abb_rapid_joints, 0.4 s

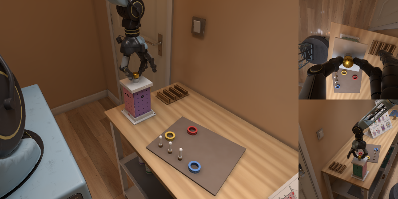R joints -66 46 -38 106 41 43 -4, 567 399 1053, 0 0 -100, 99 16 0, 27, tips 0 -26 176, 30 96 176, 0 24 178, -30 96 176. Torso joints 685. Base. Camera 158 -308 1474, 46 68 -57, 81 -58 -3
MoveAbsJ [-66.4,45.8,-38.1,106.4,41.2,42.6,-4.2], vmax, fine, tool0;
g_MoveTo 26.6;
Set_thumb [0.0,-26.3,175.7];
Set_index [30.3,95.7,176.0];
Set_middle [0.0,23.6,177.6];
Set_ring [-30.3,95.9,176.1];
Set_torso [684.7];
Set_base [0.0,0.0,0.0];

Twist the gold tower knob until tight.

MoveAbsJ [-72.8,50.2,-47.6,106.4,50.8,47.3,33.4], vmax, fine, tool0;
g_MoveTo 11.7;
Set_thumb [0.0,-19.5,173.7];
Set_index [30.3,94.4,176.5];
Set_middle [0.0,15.1,175.1];
Set_ring [-30.3,95.6,176.2];
Set_torso [683.8];
